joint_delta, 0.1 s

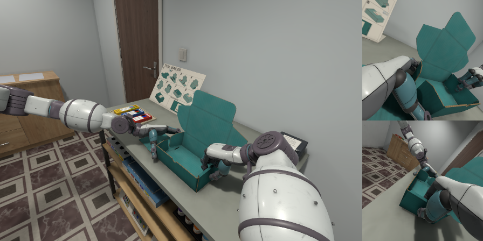R joints 67 36 -43 81 98 -76 -66, 742 -136 51, 0 22 -98, -2 98 22, 1, tips 23 45 152, 24 75 154, 9 57 77. L joints 62 50 -66 98 82 -9 47, 739 78 35, 5 -90 -44, -100 -3 -5, 119, tips 21 33 140, 30 -148 141, 6 -149 141. Torso joints 499. Base. Camera 347 -378 509, 61 63 -48, 74 -67 5

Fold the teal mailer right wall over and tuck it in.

R516500481507472490528501t500499500i500500499m500500501 L501500501501498500502500t501503497i500495496m500496496 B500500500
